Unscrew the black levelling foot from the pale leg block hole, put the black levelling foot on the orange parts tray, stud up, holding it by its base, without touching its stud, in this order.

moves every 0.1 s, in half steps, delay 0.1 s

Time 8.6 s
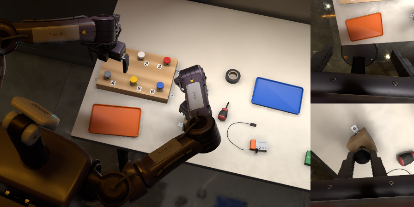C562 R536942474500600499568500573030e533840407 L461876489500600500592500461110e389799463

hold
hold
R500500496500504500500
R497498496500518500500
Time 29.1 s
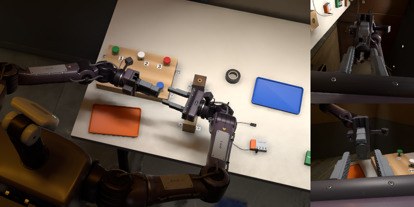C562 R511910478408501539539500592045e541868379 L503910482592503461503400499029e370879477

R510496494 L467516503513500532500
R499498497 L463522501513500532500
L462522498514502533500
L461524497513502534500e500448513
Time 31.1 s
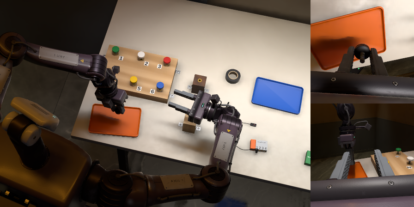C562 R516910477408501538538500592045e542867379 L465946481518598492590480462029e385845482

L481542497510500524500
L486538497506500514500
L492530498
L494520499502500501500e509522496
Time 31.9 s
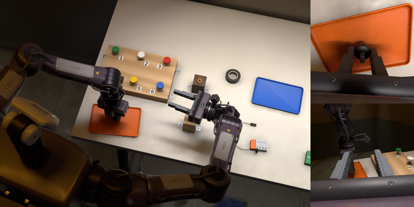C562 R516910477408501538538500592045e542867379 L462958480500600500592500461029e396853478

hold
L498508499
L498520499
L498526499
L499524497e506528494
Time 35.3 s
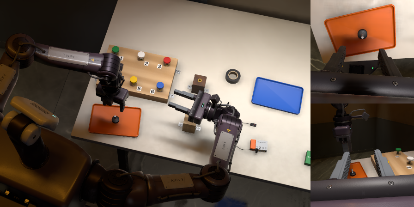C562 R516910477408501538538500592045e542867379 L462935480500600500592500461061e392843480

hold
hold
hold
hold
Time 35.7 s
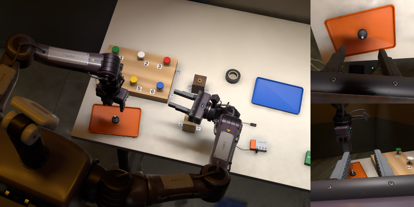C562 R516910477408501538538500592045e542867379 L462935480500600500592500461061e392843480

done
